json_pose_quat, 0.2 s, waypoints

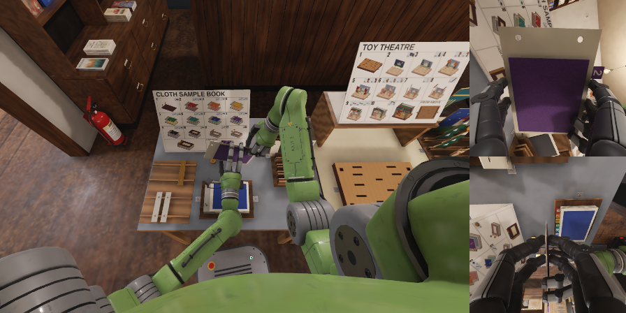R 470 -144 1027, 5 34 -94, -99 16 0, 0, tips 19 -8 146, 18 7 146, -18 7 146, -18 -9 146. L 481 -63 996, 99 -17 0, -6 -31 95, 126, tips 18 71 147, 18 -71 147, -18 -71 147, -18 71 147. Base. Head -10 60. Camera 98 -12 1651, 49 -9 -87, -17 -98 0
{"right": {"position": [0.470, -0.144, 1.027], "rotation": [0.131, -0.637, 0.751, 0.114], "gripper": 0.000, "thumb": [0.019, -0.008, 0.146], "index": [0.018, 0.007, 0.146], "middle": [-0.018, 0.007, 0.146], "ring": [-0.018, -0.009, 0.146]}, "left": {"position": [0.481, -0.063, 0.996], "rotation": [0.462, 0.607, 0.362, 0.536], "gripper": 0.126, "thumb": [0.018, 0.071, 0.147], "index": [0.018, -0.071, 0.147], "middle": [-0.018, -0.071, 0.147], "ring": [-0.018, 0.071, 0.147]}, "base": [0.000, 0.000, 0.000], "head": [-0.175, 1.046]}

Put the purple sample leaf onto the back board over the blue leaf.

{"right": {"position": [0.469, -0.144, 1.027], "rotation": [0.130, -0.637, 0.751, 0.114], "gripper": 0.001, "thumb": [0.019, -0.009, 0.146], "index": [0.018, 0.008, 0.147], "middle": [-0.018, 0.008, 0.147], "ring": [-0.018, -0.010, 0.146]}, "left": {"position": [0.481, -0.064, 0.997], "rotation": [0.460, 0.608, 0.360, 0.537], "gripper": 0.109, "thumb": [0.018, 0.043, 0.152], "index": [0.018, -0.027, 0.152], "middle": [-0.018, -0.027, 0.152], "ring": [-0.018, 0.026, 0.152]}, "base": [0.000, -0.001, 0.001], "head": [-0.174, 1.042]}
